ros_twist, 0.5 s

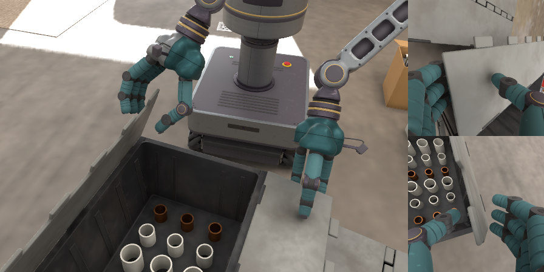R 790 -230 617, 48 -37 -80, -37 -91 20, 70, tips 0 -51 232, 37 47 235, 0 48 235, -37 46 234. L 868 228 463, 65 -2 -76, 75 -12 65, 70, tips 0 50 232, 37 -48 235, 0 -48 235, -37 -48 235. Camera 1496 84 1213, -73 -16 -66, -23 97 2

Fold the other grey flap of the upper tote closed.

right_twist: {linear: {x: -0.021, y: 0.087, z: -0.140}, angular: {x: -0.78, y: 0.45, z: 1.10}}
right_gripper: {position: 0.070}
right_thumb: {thumb_x: 0.000, thumb_y: 0.000, thumb_z: 0.000}
right_index: {index_x: 0.000, index_y: 0.000, index_z: 0.000}
right_middle: {middle_x: 0.000, middle_y: 0.000, middle_z: 0.000}
right_ring: {ring_x: 0.000, ring_y: 0.000, ring_z: 0.000}
left_twist: {linear: {x: 0.000, y: 0.000, z: 0.000}, angular: {x: 0.00, y: 0.00, z: 0.00}}
left_gripper: {position: 0.070}
left_thumb: {thumb_x: 0.000, thumb_y: 0.000, thumb_z: 0.000}
left_index: {index_x: 0.000, index_y: 0.002, index_z: 0.000}
left_middle: {middle_x: 0.000, middle_y: 0.000, middle_z: 0.000}
left_ring: {ring_x: 0.000, ring_y: 0.000, ring_z: 0.000}
